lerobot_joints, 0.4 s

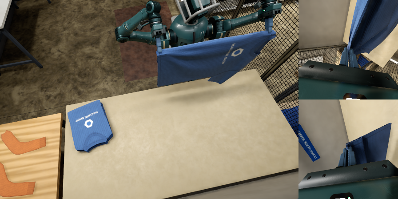R joints 157 62 -91 106 -78 101 134, 368 -302 1354, 76 0 -65, -65 -1 -76, 4. L joints 147 65 -78 106 -82 107 -47, 362 324 1351, 76 0 -65, -65 0 -76, 5. Torso joints 355. Base. Camera 977 -443 2015, -44 4 -90, 19 98 -5
{"right_j1.pos": 157.0, "right_j2.pos": 62.3, "right_j3.pos": -91.2, "right_j4.pos": 105.9, "right_j5.pos": -78.3, "right_j6.pos": 101.5, "right_j7.pos": 134.3, "right_grip.pos": 3, "left_j1.pos": 146.7, "left_j2.pos": 65.0, "left_j3.pos": -77.7, "left_j4.pos": 106.0, "left_j5.pos": -81.8, "left_j6.pos": 107.4, "left_j7.pos": -47.2, "left_grip.pos": 4, "t1.pos": 355.0, "forward.pos": 0.0, "left.pos": 0.0, "turn_left.pos": 0.0}

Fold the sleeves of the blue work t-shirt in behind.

{"right_j1.pos": 157.1, "right_j2.pos": 62.2, "right_j3.pos": -91.1, "right_j4.pos": 105.8, "right_j5.pos": -78.4, "right_j6.pos": 101.4, "right_j7.pos": 134.3, "right_grip.pos": 1, "left_j1.pos": 146.8, "left_j2.pos": 64.9, "left_j3.pos": -77.6, "left_j4.pos": 105.9, "left_j5.pos": -82.0, "left_j6.pos": 107.4, "left_j7.pos": -47.2, "left_grip.pos": 0, "t1.pos": 355.0, "forward.pos": 0.1, "left.pos": 0.0, "turn_left.pos": 0.0}
